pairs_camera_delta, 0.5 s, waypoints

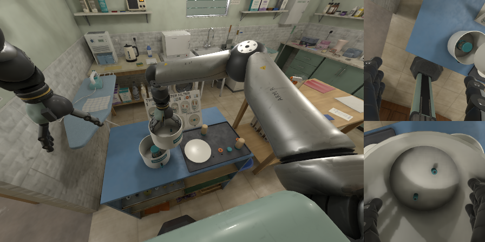R -87 34 670, 1 69 72, -99 11 -9, 126, tips 0 -78 142, 23 75 145, 0 80 143, -23 76 144. L -367 40 418, -1 69 72, 81 -42 41, 126, tips 0 76 145, 23 -74 147, 0 -74 147, -23 -74 147. Base. Head -16 46. Camera 1621, 0 -69 -72

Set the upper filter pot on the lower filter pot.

R: position x=-85 y=+29 z=-17 rotation rx=+0.3 ry=+21.5 rz=+23.1 thumb thumb_x=+0 thumb_y=-27 thumb_z=-19 index index_x=+0 index_y=+17 index_z=-10 middle middle_x=+0 middle_y=+17 middle_z=-11 ring ring_x=+0 ring_y=+18 ring_z=-10 | L: position x=-1 y=+1 z=+0 | base forward=+0 left=+0 turn_left=+0.0
